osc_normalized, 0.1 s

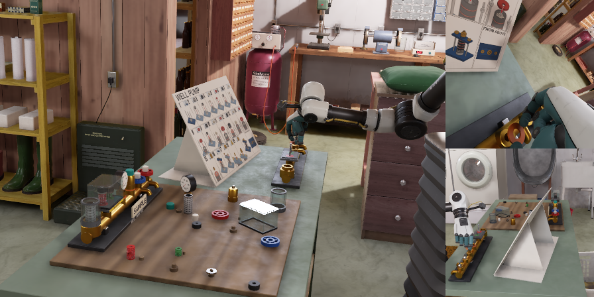R 415 -591 952, -9 -6 -99, 31 -95 3, 12, tips 17 28 107, 18 64 108, 6 45 64, -10 43 57, -21 41 51. Base. Camera 664 1329 1482, 0 -96 -28, -100 -1 4

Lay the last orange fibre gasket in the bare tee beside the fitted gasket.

[-0.001, 0.000, -0.008, -0.002, 0.007, 0.000, 1.00, 0.000, 0.000, 0.000, 0.000, 0.000, 0.000, 0.000, 0.000, 0.000, 0.000, 0.000, 0.000, 0.000, 0.000, 0.000, 0.000, 0.000, 0.000]
